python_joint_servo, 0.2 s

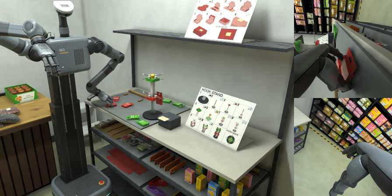R joints 1 122 16 124 100 -56 46, 524 -304 520, 0 0 -100, 100 0 0, 96, tips 17 -13 122, 29 106 123, 6 107 125, -18 107 121. L joints -19 66 -90 122 114 101 -96, 46 341 30, 18 70 -69, -98 15 -11, 39, tips 15 -7 124, 27 -82 125, 6 -44 75, -13 -40 67. Torso joints 859. Base. Camera 1685 -734 806, -69 63 -35, 67 74 -1
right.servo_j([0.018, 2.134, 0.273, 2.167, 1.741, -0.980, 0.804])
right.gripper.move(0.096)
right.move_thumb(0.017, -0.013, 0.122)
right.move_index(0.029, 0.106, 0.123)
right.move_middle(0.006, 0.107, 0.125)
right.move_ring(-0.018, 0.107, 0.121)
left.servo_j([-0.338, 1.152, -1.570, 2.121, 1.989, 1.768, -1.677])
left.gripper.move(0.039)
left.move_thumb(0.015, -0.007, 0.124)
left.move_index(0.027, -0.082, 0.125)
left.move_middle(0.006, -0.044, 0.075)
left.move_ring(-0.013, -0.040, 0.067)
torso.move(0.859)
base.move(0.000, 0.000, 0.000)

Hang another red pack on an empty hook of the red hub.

right.servo_j([0.018, 2.135, 0.273, 2.167, 1.742, -0.980, 0.804])
left.servo_j([-0.346, 1.183, -1.576, 2.166, 1.978, 1.779, -1.688])
left.gripper.move(0.038)
left.move_thumb(0.017, -0.006, 0.124)
left.move_index(0.026, -0.076, 0.125)
left.move_middle(0.006, -0.044, 0.074)
left.move_ring(-0.013, -0.041, 0.066)
